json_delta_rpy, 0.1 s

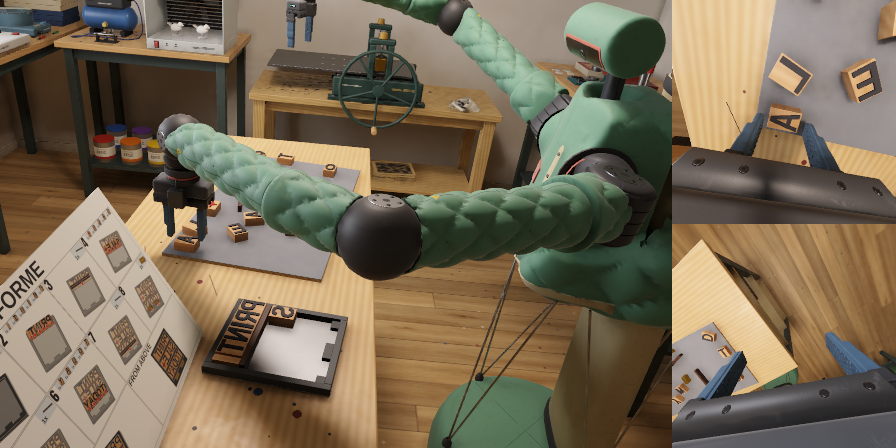R 857 -500 300, 0 0 -100, -22 -98 0, 110. L 894 313 49, 0 0 -100, -100 -2 0, 55. Base. Camera 456 1272 652, 11 -87 -48, -98 -17 8

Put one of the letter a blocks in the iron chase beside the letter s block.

{"left": {"position": {"x": 0.4, "y": 0.2, "z": -1.9}}}
